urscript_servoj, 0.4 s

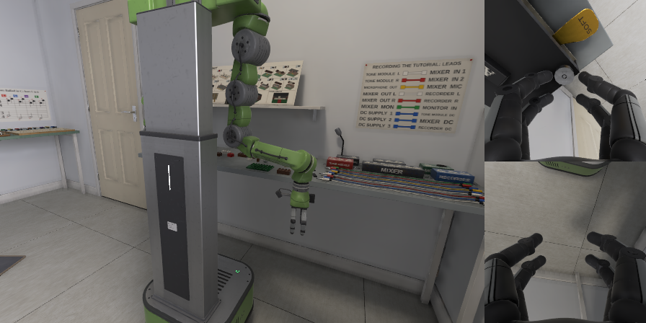R joints 101 -14 -5 102 149 101 36, 36 -434 660, 0 0 -100, 98 22 0, 60, tips 18 -38 147, 18 38 147, -18 38 147, -18 -38 147. L joints 60 24 29 49 139 122 35, 361 668 867, 5 5 -100, -73 68 0, 34, tips 18 25 147, 18 -25 147, -18 -25 146, -18 25 146. Torso joints 730. Base. Camera -764 -577 1107, 87 42 -24, 44 -90 2
servoj([1.7607, -0.2380, -0.0787, 1.7751, 2.6015, 1.7572, 0.6198]) # right
rq_move(134) # right
set_thumb([0.018, -0.038, 0.147]) # right
set_index([0.018, 0.038, 0.147]) # right
set_middle([-0.018, 0.038, 0.147]) # right
set_ring([-0.018, -0.038, 0.147]) # right
servoj([1.0404, 0.4159, 0.5082, 0.8597, 2.4275, 2.1256, 0.6187]) # left
rq_move(186) # left
set_thumb([0.018, 0.025, 0.147]) # left
set_index([0.018, -0.025, 0.147]) # left
set_middle([-0.018, -0.025, 0.146]) # left
set_ring([-0.018, 0.025, 0.146]) # left
set_torso([0.730])
set_base([0.000, 0.000, 0.0000])

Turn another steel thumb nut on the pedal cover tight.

set_thumb([0.018, -0.039, 0.147]) # right
servoj([1.0406, 0.4400, 0.4250, 0.9408, 2.3312, 2.1825, 1.4676]) # left
rq_move(185) # left
set_thumb([0.018, 0.026, 0.146]) # left
set_ring([-0.018, 0.024, 0.146]) # left
set_base([0.000, 0.000, 0.0001])
